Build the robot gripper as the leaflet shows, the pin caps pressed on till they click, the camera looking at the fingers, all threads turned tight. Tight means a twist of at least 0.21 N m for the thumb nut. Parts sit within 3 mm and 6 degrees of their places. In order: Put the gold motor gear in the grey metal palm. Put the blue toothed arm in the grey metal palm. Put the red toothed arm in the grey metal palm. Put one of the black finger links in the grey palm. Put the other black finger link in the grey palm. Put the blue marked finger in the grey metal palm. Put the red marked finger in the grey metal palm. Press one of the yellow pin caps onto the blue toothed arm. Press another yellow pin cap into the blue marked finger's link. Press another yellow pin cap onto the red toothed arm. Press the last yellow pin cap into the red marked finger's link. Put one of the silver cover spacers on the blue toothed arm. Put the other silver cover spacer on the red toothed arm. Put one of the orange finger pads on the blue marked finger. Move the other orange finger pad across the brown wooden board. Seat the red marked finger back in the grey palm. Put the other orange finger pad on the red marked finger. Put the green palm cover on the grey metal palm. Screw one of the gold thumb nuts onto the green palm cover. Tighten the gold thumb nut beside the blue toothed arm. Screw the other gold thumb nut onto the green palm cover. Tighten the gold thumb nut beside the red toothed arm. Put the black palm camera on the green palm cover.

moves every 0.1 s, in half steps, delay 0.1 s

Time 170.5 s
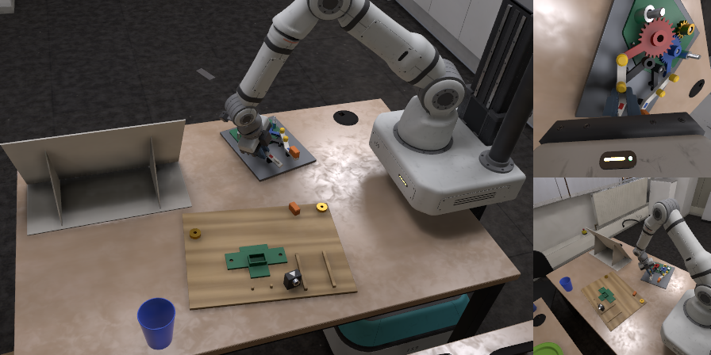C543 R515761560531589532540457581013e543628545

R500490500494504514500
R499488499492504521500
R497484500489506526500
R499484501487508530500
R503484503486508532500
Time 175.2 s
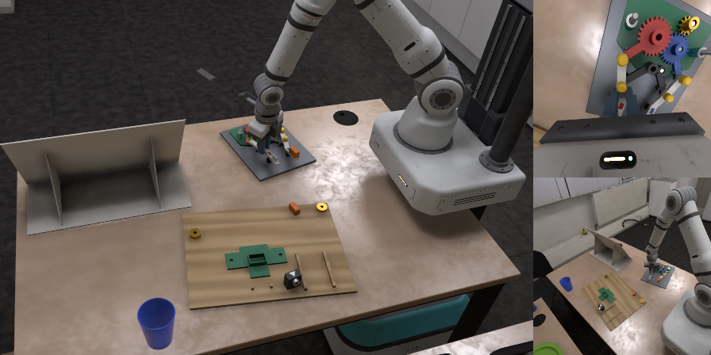C543 R514759562499599511557492581013e553616553

R500496500492500497500
R500498500492500497500
R500498500493500498500
R501500501496500498500
R503502500
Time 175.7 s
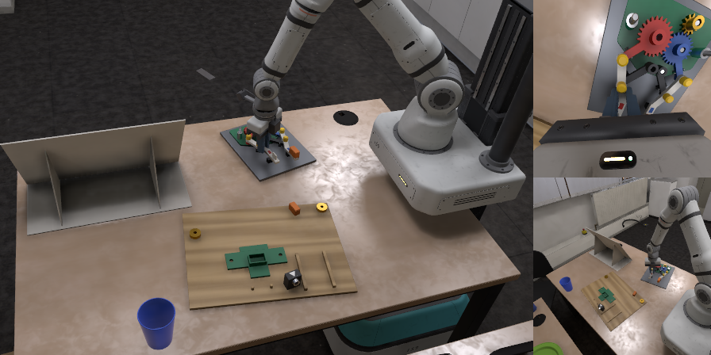C543 R514758562502600504557496582013e553616556

R503504500499500499500
hold
hold
hold
R500500500
R499502501
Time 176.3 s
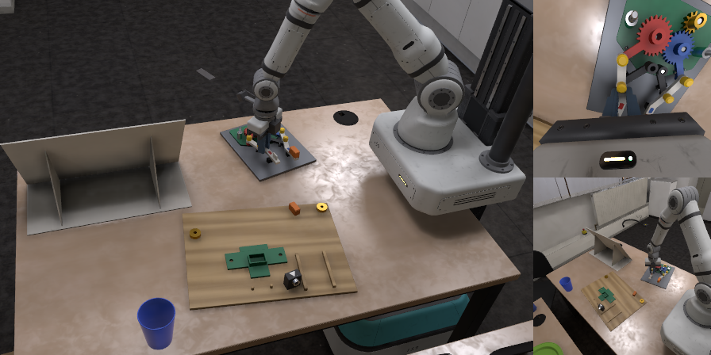C543 R514759562503600503557496582013e553617556

R500506500
R500506500499500501500
R500506500
R500506500
R500506500
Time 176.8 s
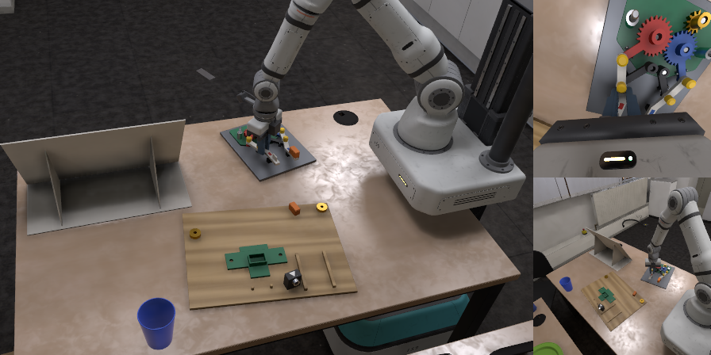C543 R514760562502600502557497582013e552617557

R500506500499500501500
R500504500
R500504500
hold
hold
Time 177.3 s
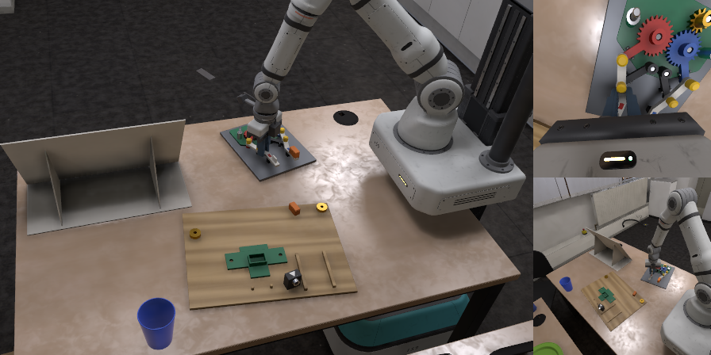C543 R514762562502600501557498582013e551618557

hold
R501500501500500500510
R501500501500500500509
hold
hold
R500488500
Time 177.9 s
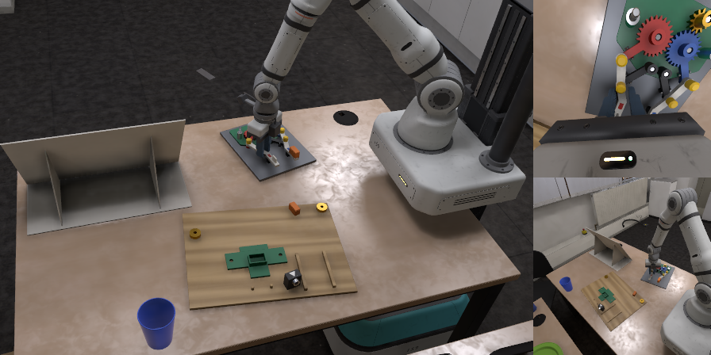C543 R514762562502600501557498582022e551619557

R500470500
R505458488500502500508
R513458467500506500500
R525468435499512501500
R536482406499518501500
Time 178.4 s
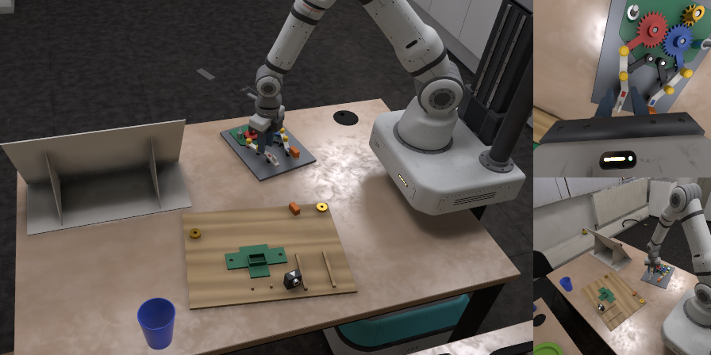C543 R516754558502600501559498580030e556614555

R546494386499522501500
R549498378500524500500
R549498375500526500500
R551500374499526501500
R547506379499526501500
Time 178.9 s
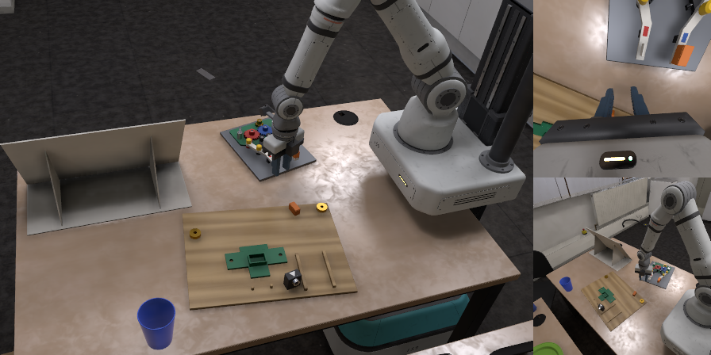C543 R527752529501600501574499567030e562609538

R545514389497526500500
R533524414497522500500
R520534447499516501500
R508530476499510501500
hold
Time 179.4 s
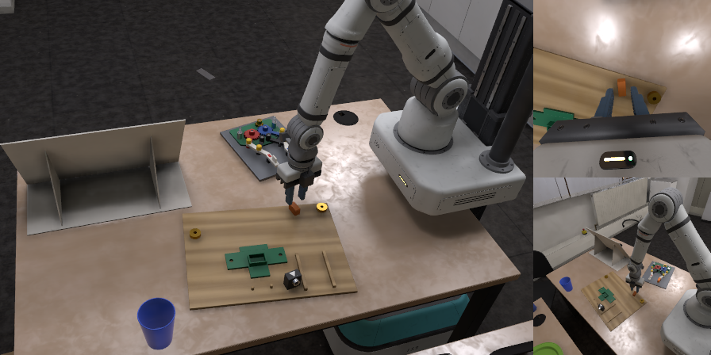C543 R536758508499600501585500552030e564611522

hold
hold
R500512500
R499522501
R499528501
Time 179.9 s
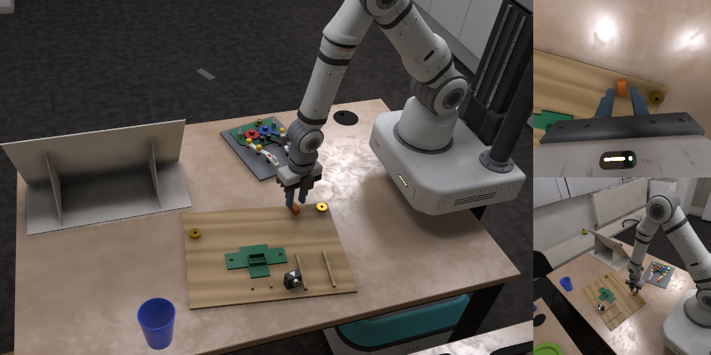C543 R536760507499600500586500551030e563613520

R500524500
R501518499
R500512500
R499506501
hold
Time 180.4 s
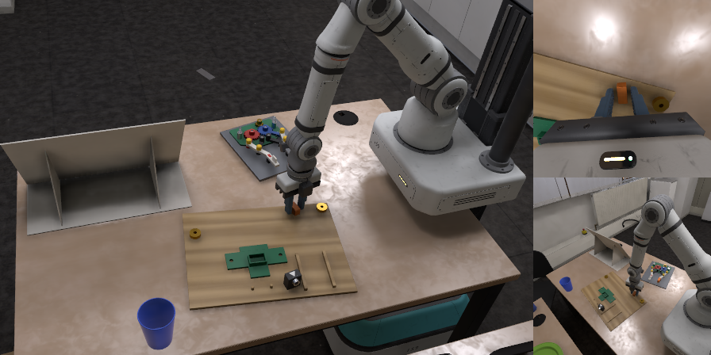C543 R536765507500600500586500552030e559617519

hold
R501500499500500500470
hold
hold
hold
hold
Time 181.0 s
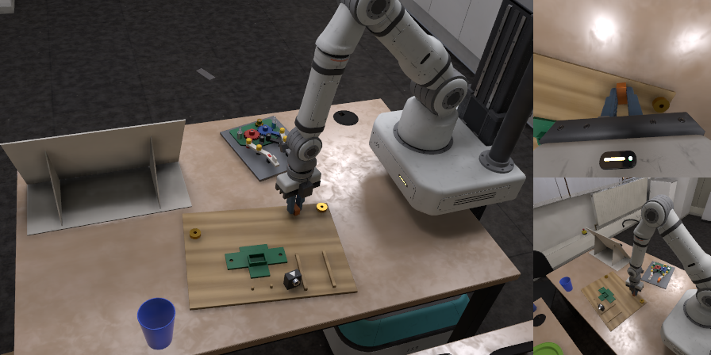C543 R536765507499600500586500552015e558617518

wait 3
R500484503
R498468510
R490458533
R481460563
R471466591
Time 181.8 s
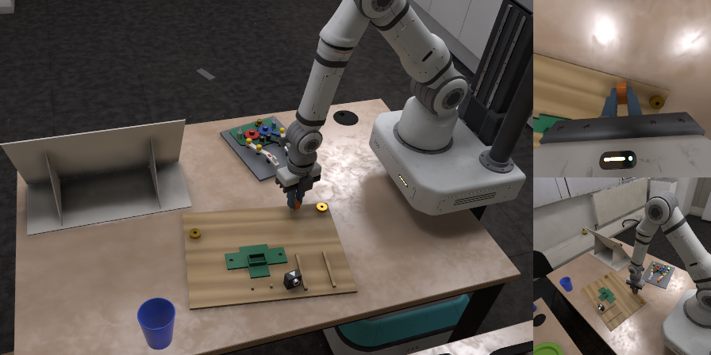C543 R535760510499600500586501552015e561613522

R467472607
R466474614
R464476616
R467480607
R472486595
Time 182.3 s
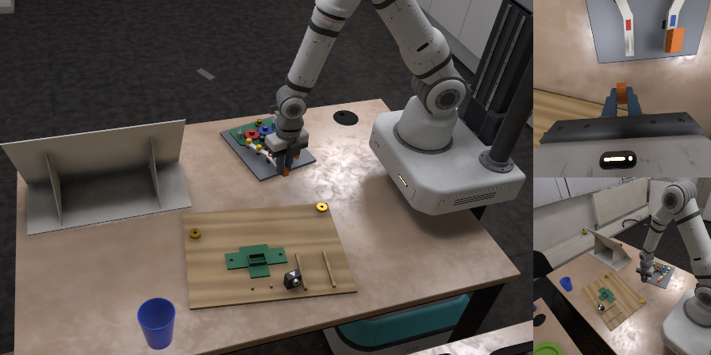C543 R527753536500600499586501551015e562608541

R478498568
R488508543
R493510519
hold
hold
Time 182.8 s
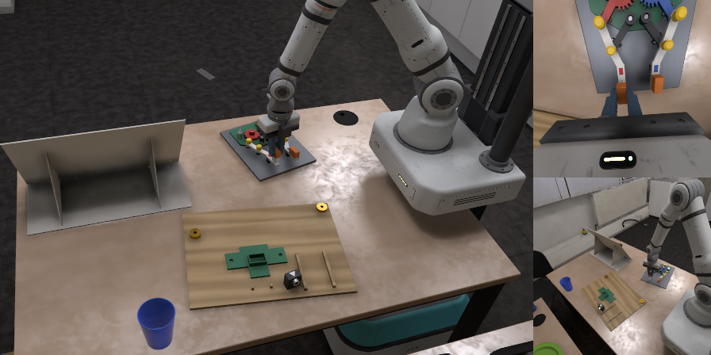C543 R522752551500600500586500552015e561609551

hold
hold
R500502500
R501506501
R501508501501502499500
R500510500
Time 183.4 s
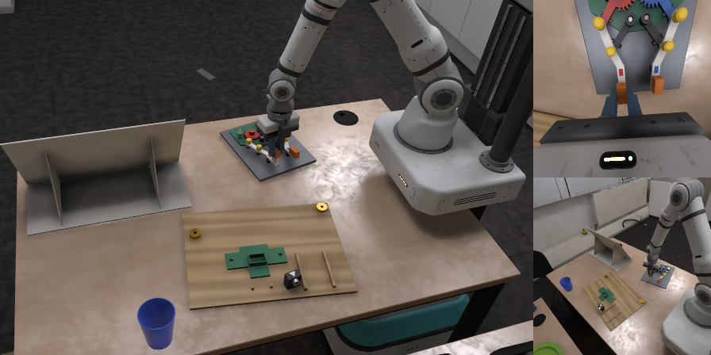C543 R522753551500600500586500552015e560610551

R499510499500500500500
R500510500
R501510501
R503512500
R501514499
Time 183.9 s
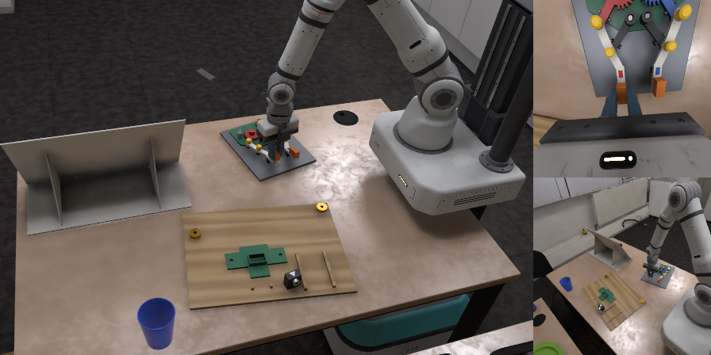C543 R522756551500600500586500551015e558611551

R500512500
R500510500
R500506500
R500504500
hold
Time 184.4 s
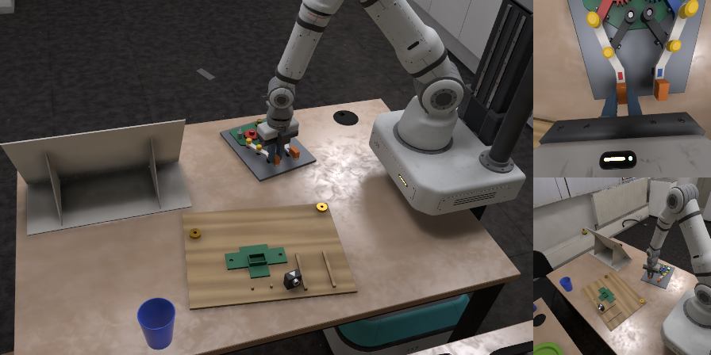C543 R523758551500600500586500551015e556613551

hold
hold
R500500500500500500510
R500500500500500500508
hold
hold
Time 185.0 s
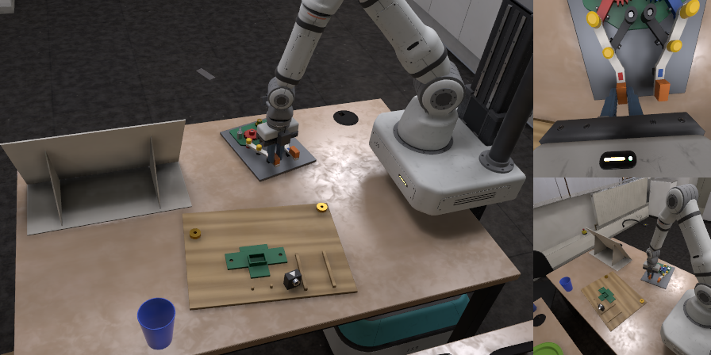C543 R523759551500600500586500551021e556614551

R500498500500500500534
R501484499
R501466499
R498458477
R493462447500504500500
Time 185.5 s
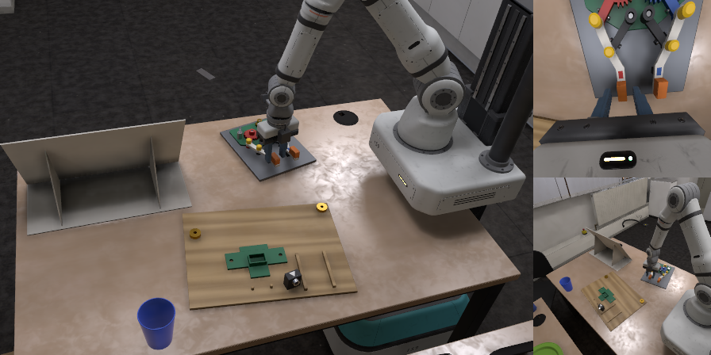C543 R523756551500600500586500551042e558611551

R486476410500508500500
R483488383500512500500
R483496365500512500500
R482500360500514500500
R483500359499514499500
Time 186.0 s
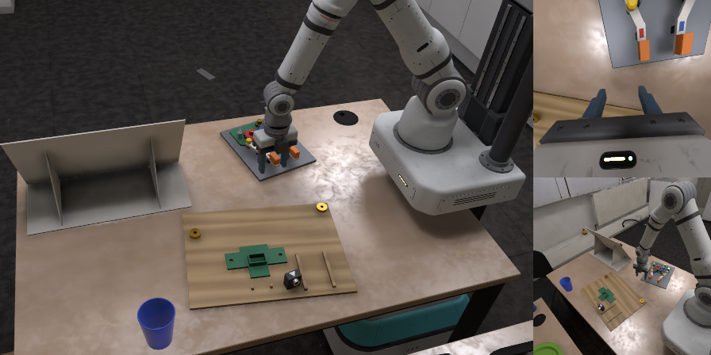C543 R520750528500600501589500545057e562609537

R481500359497514500500
R481500359497514500500
R481502359499516501500
R482502360499516501500
R482500360499514501500
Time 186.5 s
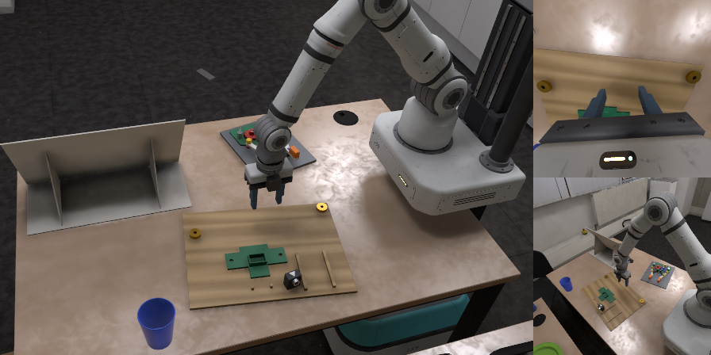C543 R515750493500600501594500533057e562615517

R483510370499514499500
R483526386499514499500
R489542422497510500500
R494544457499506501500
R498532486499504501500
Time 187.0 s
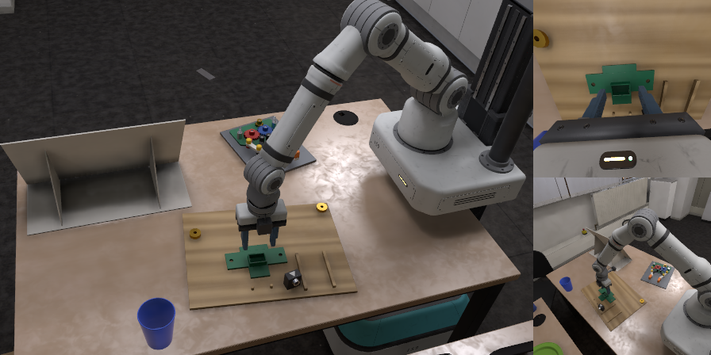C543 R511755463500600501598500522057e560626501

R500516497
hold
hold
hold
R500508500
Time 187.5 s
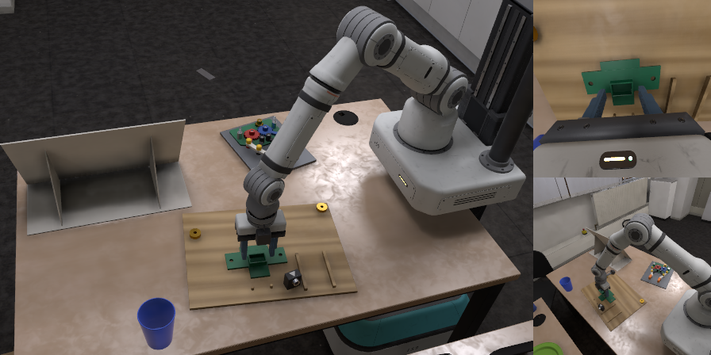C543 R511759462499600500598501520057e559629499

R500516500
R500522500
R499520499
R500514500
R500510500
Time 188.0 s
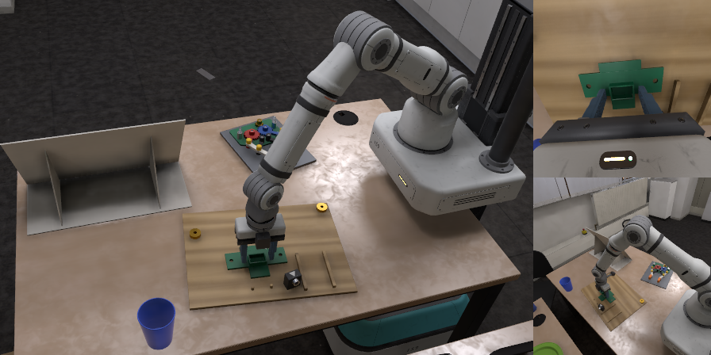C543 R511763461500600500598500520057e557632498

hold
hold
hold
R500500500500500500460
R500500500500500500460
R500500500500500500460
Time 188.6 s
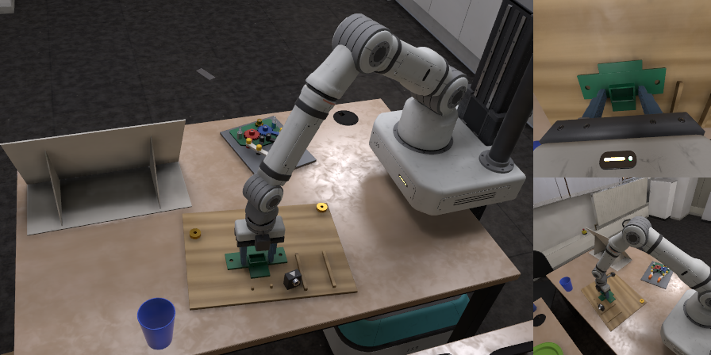C543 R511764461499600500598501520057e557633497

R501500501500500500460
R501500501500500500460
R500500500500500500490
R500500500500500500490
R500500500500500500490
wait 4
R500480500
R500458503
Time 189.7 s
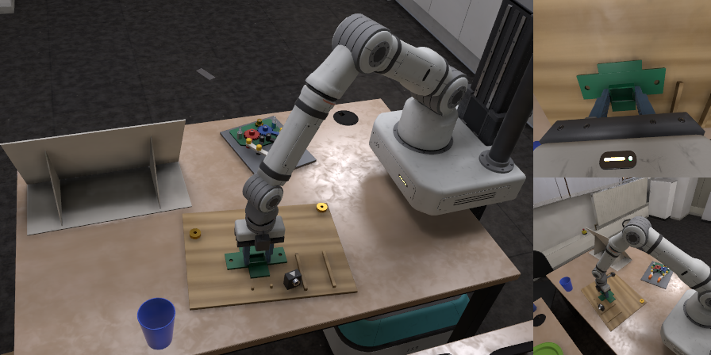C543 R511764462500600500598500520042e557633497

R499428514500498500500
R500416533500496500500
R501428564500494500500
R501454594501492499500
R501478620501490499500
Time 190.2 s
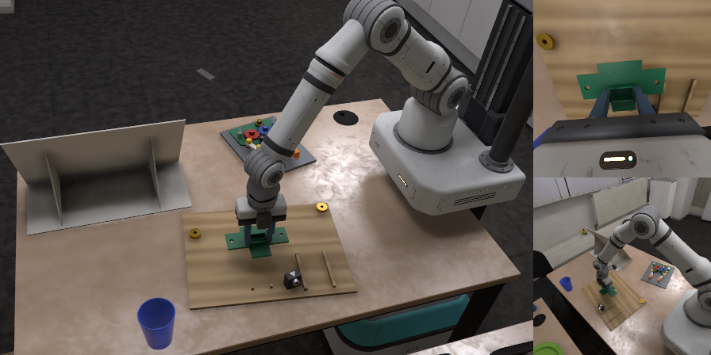C543 R511749468499600500597501523042e562621505

R499492630500490500500
R501498636500490500500
R501500636501490499500
R501498636501490499500
R501498636501490501500
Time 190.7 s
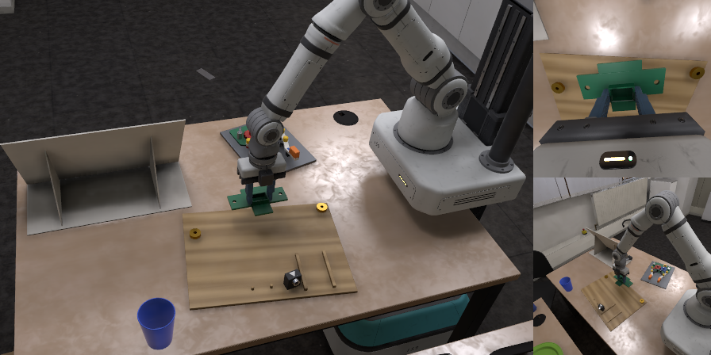C543 R511746500500600500595500531042e562613522

R500498635501490501500
R501500636503488500500
R499500636501488499500
R500500637500490500500
R500500637501490501500
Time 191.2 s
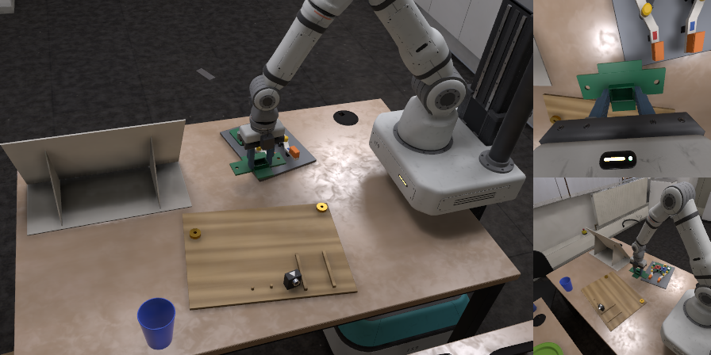C543 R511746534500600500592500540042e561609541

R500500637501490501500
R499500636503488500500
R500500635501490499500
R499502627501490499500
R498506615501492501500
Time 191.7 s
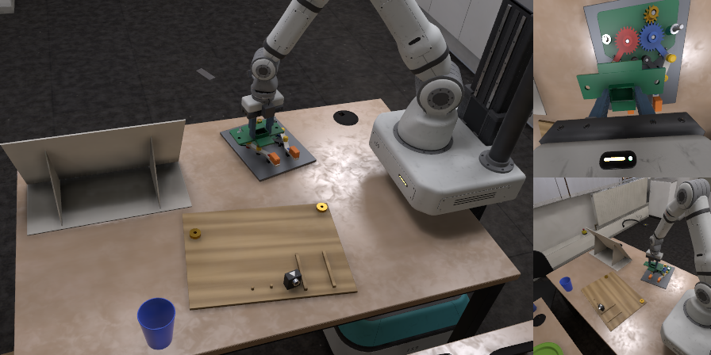C543 R511746568500600500588500548042e561610560

R498512585
R500518554
R497514524501498499500
hold
R500500500
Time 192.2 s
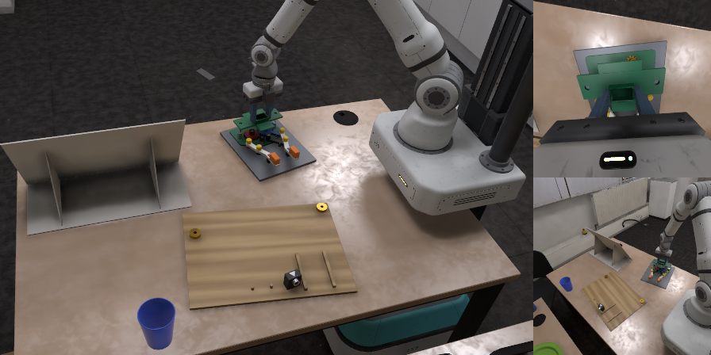C543 R511749587500600500586500551042e560613571

hold
hold
R500502500
R500504500501502501500
R500506500
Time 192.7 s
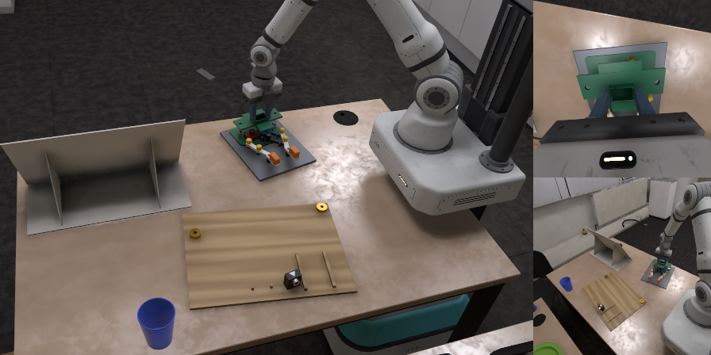C543 R511749587500600500586500552042e560613571

R501508499
R500510500
R500510500
R500512500
R500514500
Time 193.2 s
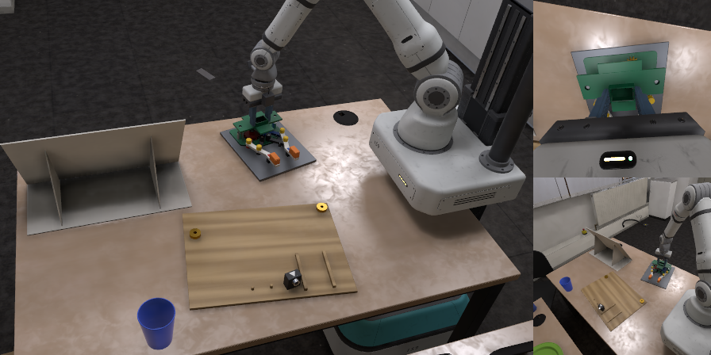C543 R511752587500600501586500551042e558615571

R500518500
R500518500
R500514500
R500508500
hold
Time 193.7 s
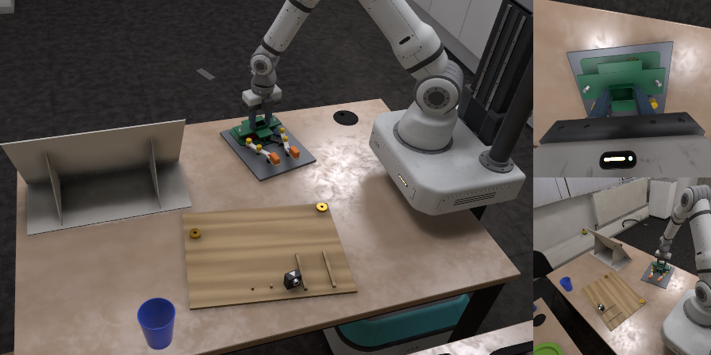C543 R511756587500600501586500551042e556617572

hold
hold
R500500500500500500510
R500500500500500500508
hold
hold
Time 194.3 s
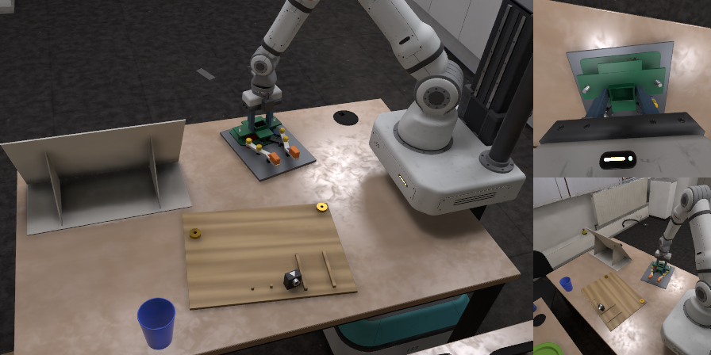C543 R511756587499600501586500551052e556617572

R501498501
R501484501
R503468497500498500493
R511462479500496500500
R523470457500490500500
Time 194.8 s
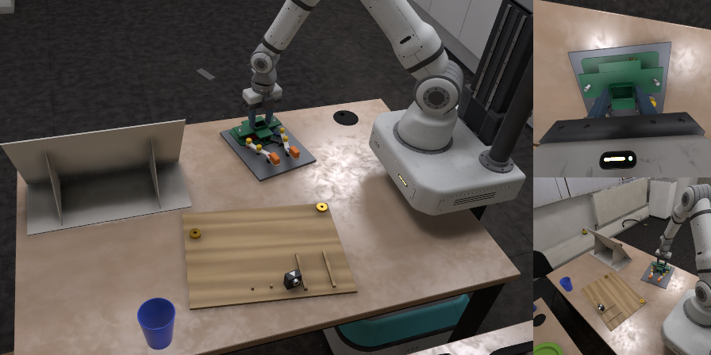C543 R511753587499600501586500552043e557615572

R539482430500482500500
R553492406499474499500
R559498393499468499500
R561500389500464500500
R564500389500462500500
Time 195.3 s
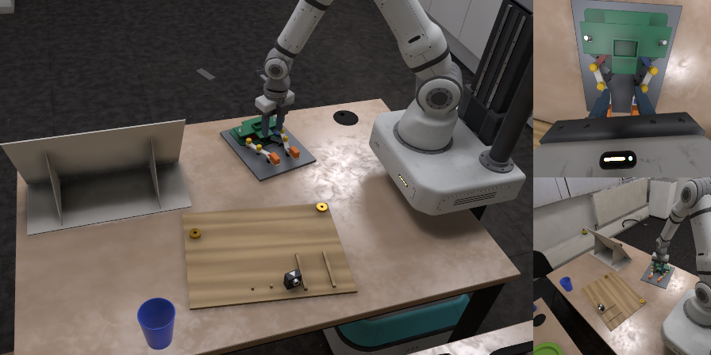C543 R521749569500600500576500565043e563608561

R565498387499462499500
R564498389499464499500
R563500387499464499500
R563500387499464501500
R563500387497462500500
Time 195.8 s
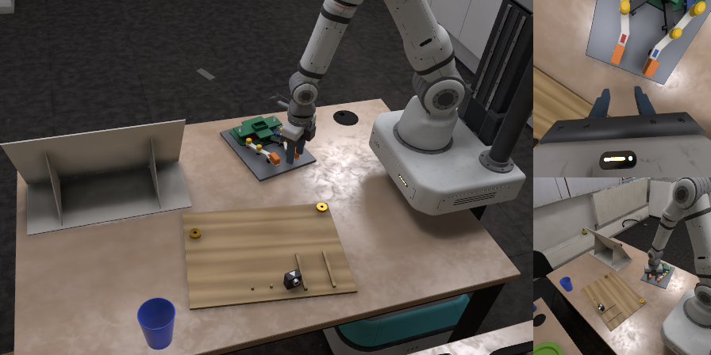C543 R537749541500600501551499586043e569603544

R562504390499462499500
R558510394499464499500
R548530413499466499500
R534548437499470499500
R519554464499478499500
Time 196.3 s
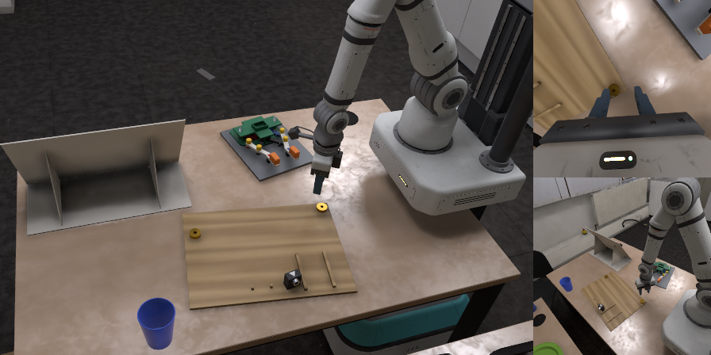C543 R552752515500600501521500598043e574603525

R507544483499486501500
R502526496
R500510500500498500500
hold
hold
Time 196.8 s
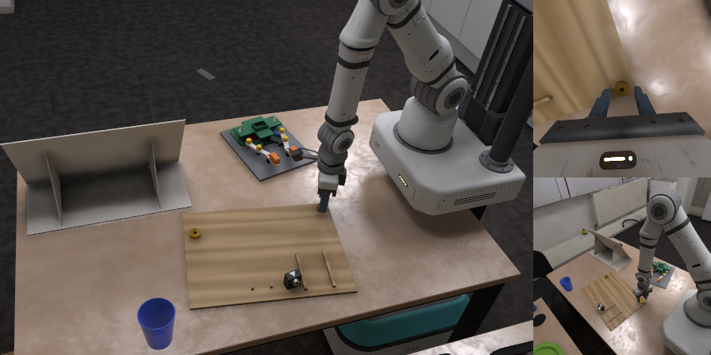C543 R555761510500600500510500600043e567610517

hold
R500508500
R500516500
R500522500
R500520500
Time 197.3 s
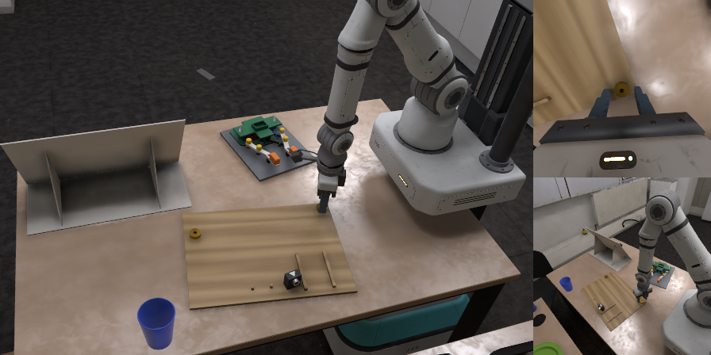C543 R555762510500600500510500599043e566612516

R501514499
R500510500
hold
hold
hold
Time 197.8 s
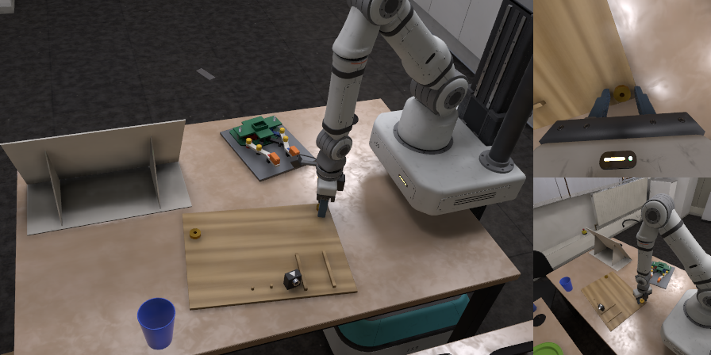C543 R555766510500600500510500599043e563615515

R501500499500500500460
R501500499500500500460
R500500500500500500460
R500500500500500500464
hold
hold
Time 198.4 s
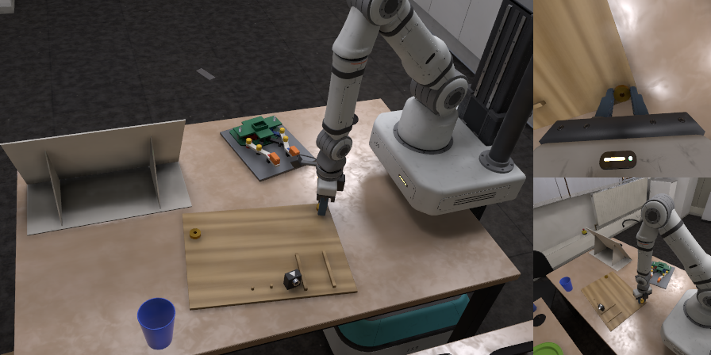C543 R555766510500600500510500599028e563615515

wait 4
R500480500
R498460504500502500500
R495432512500506500500
R492418526500510500500
R482426554500514500500
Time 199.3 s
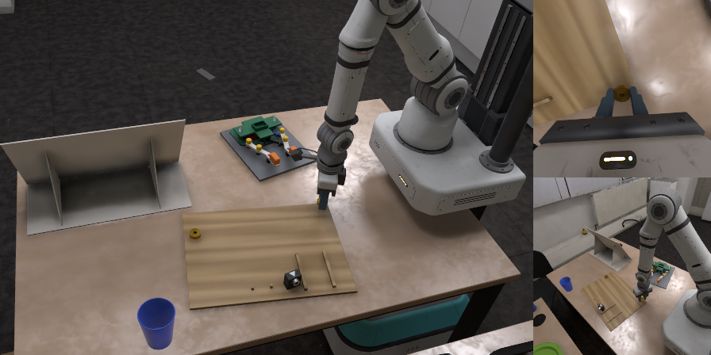C543 R555759511500600500512500599028e569609519

R473450581500520500500
R462478604500524500500
R457492617500526500500
R455500624501526499500
R454502625503524500500
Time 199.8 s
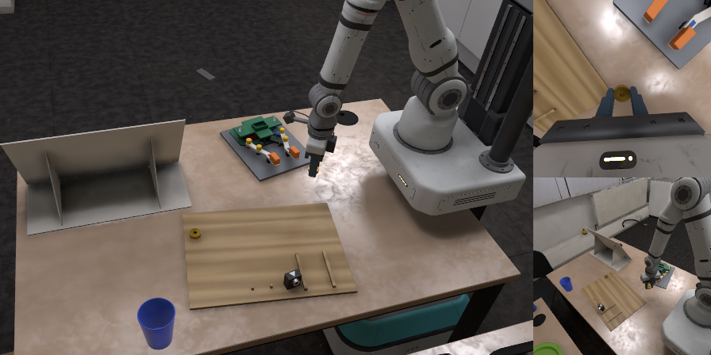C543 R547747531500600499529501596028e575600538

R454502625503524500500
R455500627501526501500
R455502627501526501500
R454502625503526500500
R454502625501526499500
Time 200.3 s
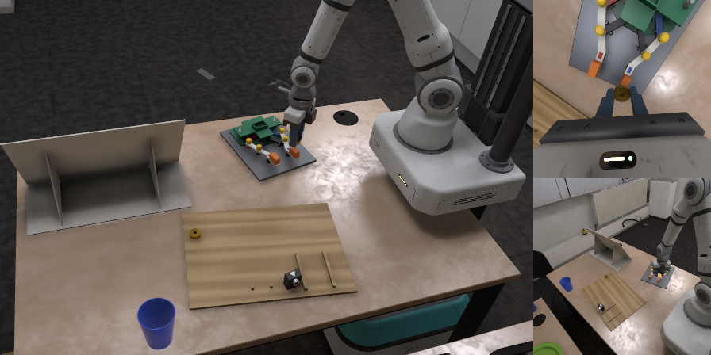C543 R536747562500600499549501587028e570603557

R455502624501526499500
R458504618501524501500
R462508604503520500500
R472514576503514500500
R481520547501510499500
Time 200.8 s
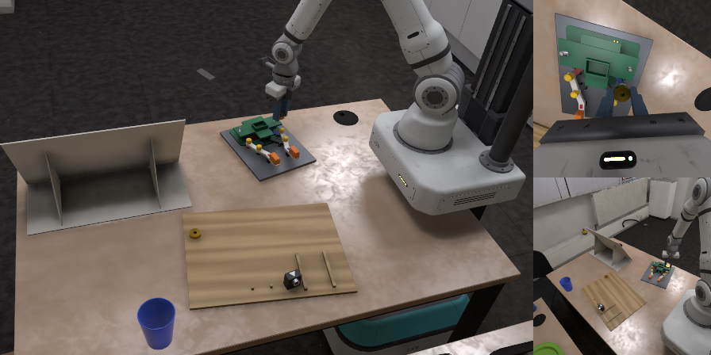C543 R525748591500600499566501575028e567608574

R492516521
hold
hold
hold
hold
